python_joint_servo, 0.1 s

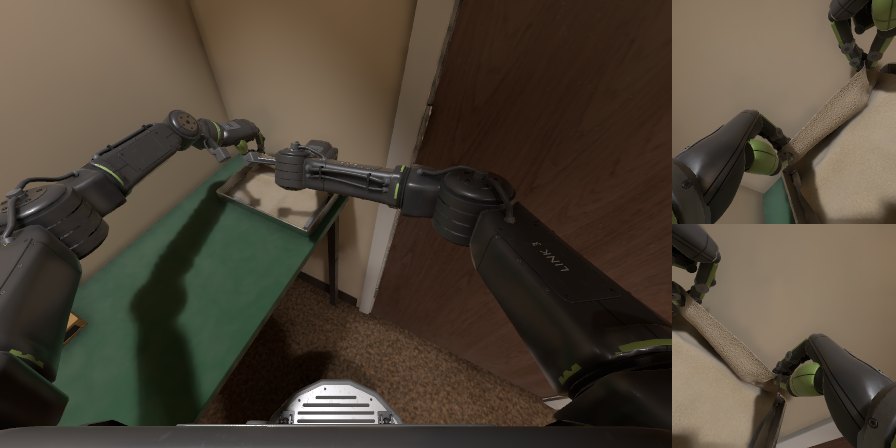R joints 76 -2 -92 65 20 -81 92, 637 47 84, 33 -10 -94, 91 -24 34, 0, tips 16 41 125, 24 51 126, 8 48 126, -10 43 56, -22 42 51. L joints 74 32 -79 45 118 -35 -54, 720 219 76, 29 -16 -94, -69 64 -33, 0, tips 15 -41 124, 25 -50 126, 6 -52 125, -10 -43 56, -22 -42 51. Torso joints 391. Base. Head 0 52. Camera 100 2 553, 61 0 -79, 0 -100 0
right.servo_j([1.325, -0.038, -1.597, 1.143, 0.346, -1.420, 1.600])
right.gripper.move(0.000)
right.move_thumb(0.016, 0.041, 0.125)
right.move_index(0.024, 0.051, 0.126)
right.move_middle(0.008, 0.048, 0.126)
right.move_ring(-0.010, 0.043, 0.056)
right.move_little(-0.022, 0.042, 0.051)
left.servo_j([1.288, 0.556, -1.378, 0.780, 2.058, -0.611, -0.949])
left.gripper.move(0.000)
left.move_thumb(0.015, -0.041, 0.124)
left.move_index(0.025, -0.050, 0.126)
left.move_middle(0.006, -0.052, 0.125)
left.move_ring(-0.010, -0.043, 0.056)
left.move_little(-0.022, -0.042, 0.051)
torso.move(0.391)
base.move(0.000, 0.000, 0.000)
head.move(0.001, 0.906)

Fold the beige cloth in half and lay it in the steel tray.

right.servo_j([1.304, -0.037, -1.572, 1.140, 0.380, -1.409, 1.590])
right.move_thumb(0.016, 0.056, 0.120)
right.move_index(0.022, 0.044, 0.123)
right.move_middle(0.006, 0.042, 0.123)
right.move_ring(-0.011, 0.043, 0.055)
left.servo_j([1.302, 0.551, -1.416, 0.767, 2.029, -0.648, -0.903])
left.move_thumb(0.016, -0.052, 0.119)
left.move_index(0.022, -0.043, 0.123)
left.move_middle(0.005, -0.046, 0.122)
head.move(-0.001, 0.905)
